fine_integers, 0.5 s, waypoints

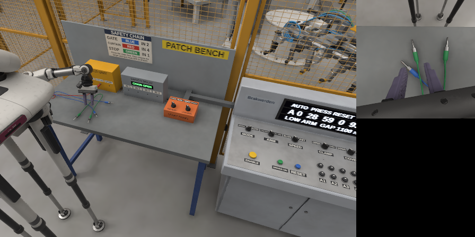R 546 -74 1000, -41 -10 -91, -26 97 1, 34. Base. Camera -384 -934 1994, 69 18 -70, 29 -96 4
54555,-7391,99996,3564,-26841,682,3363,0,0,0

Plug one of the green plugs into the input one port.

51135,-8421,92634,3903,-26770,822,3363,12,3,0
